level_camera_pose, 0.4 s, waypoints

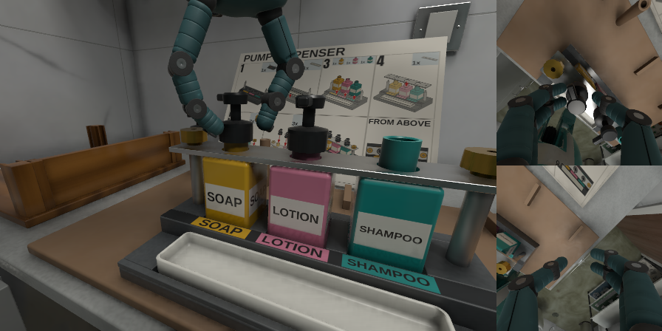R 310 -20 235, 0 100 1, 94 0 35, 33, tips 0 -26 145, 12 24 146, -12 24 147. L -9 20 219, 0 100 -1, 94 0 35, 36, tips 0 27 145, 12 -26 146, -12 -26 146. Base. Head 4 17. Camera 166, 0 30 95, 100 0 0
R577495309500600501594500535033t500500500i500500500m500500500 L498505305500600499594500535036t500500500i500500500m500500500 B500500500 E500500

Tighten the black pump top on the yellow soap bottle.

Rm500499500 L497494305501600499533500594037t500501500i500501500m500499500
